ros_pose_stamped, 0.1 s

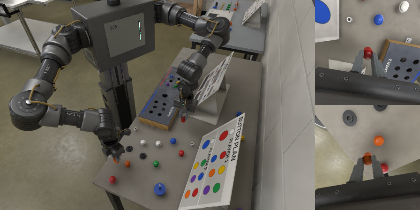R 434 -312 77, 0 0 -100, 98 18 0, 21. L 490 78 140, 0 0 -100, -90 -44 0, 20. Base. Camera 940 -456 907, -56 44 -70, 63 78 -1
right_pose: {position: {x: 0.4336, y: -0.3124, z: 0.0767}, orientation: {x: -0.640, y: -0.768, z: -0.002, w: 0.001}}
right_gripper: {position: 0.0208}
left_pose: {position: {x: 0.4896, y: 0.0776, z: 0.1400}, orientation: {x: 0.848, y: -0.530, z: 0.000, w: 0.001}}
left_gripper: {position: 0.0203}
base: {forward: 0.0000, left: 0.0000, turn_left: 0.000}

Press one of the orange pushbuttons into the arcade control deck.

right_pose: {position: {x: 0.4609, y: -0.2770, z: 0.1186}, orientation: {x: -0.640, y: -0.769, z: 0.000, w: 0.002}}
right_gripper: {position: 0.0003}
left_pose: {position: {x: 0.4900, y: 0.0782, z: 0.1399}, orientation: {x: 0.848, y: -0.530, z: 0.000, w: 0.001}}
left_gripper: {position: 0.0000}
base: {forward: -0.0001, left: 0.0000, turn_left: 0.000}
